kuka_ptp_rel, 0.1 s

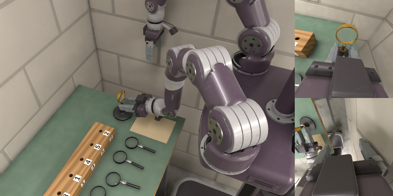R joints 14 33 17 100 0 30 -14, 446 -283 1039, 0 0 -100, 0 -100 0, 94. L joints -48 72 37 69 48 -70 -2, 494 -66 892, 95 -2 -32, -2 -100 0, 36. Torso joints 848. Camera 107 593 1742, 27 -63 -73, -92 -39 0

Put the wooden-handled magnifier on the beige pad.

L: PTP_REL {A1 0.17, A2 0.21, A3 -0.15, A4 -0.26, A5 -0.02, A6 0.11, A7 -0.33}
